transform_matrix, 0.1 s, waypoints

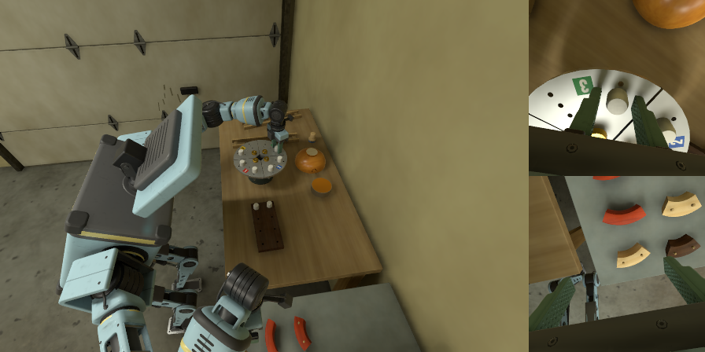R 420 -362 1025, 1 0 -100, 0 -100 0, 110. L 622 362 939, 0 0 -100, 38 -93 0, 38. Base. Camera 429 -549 1769, 10 66 -74, 99 -15 0
right matrix: 1.000 0.000 0.008 0.420 0.000 -1.000 0.002 -0.362 0.008 -0.002 -1.000 1.025; gripper: 0.110
left matrix: 0.927 0.376 0.001 0.622 0.376 -0.927 -0.001 0.362 0.001 0.001 -1.000 0.939; gripper: 0.038
base: 0.000 0.000 0.000

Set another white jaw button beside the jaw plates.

right matrix: 1.000 0.000 0.000 0.420 0.000 -1.000 0.000 -0.362 0.000 0.000 -1.000 1.025
left matrix: 0.927 0.374 0.004 0.600 0.374 -0.927 0.000 0.321 0.004 0.002 -1.000 0.972; gripper: 0.041
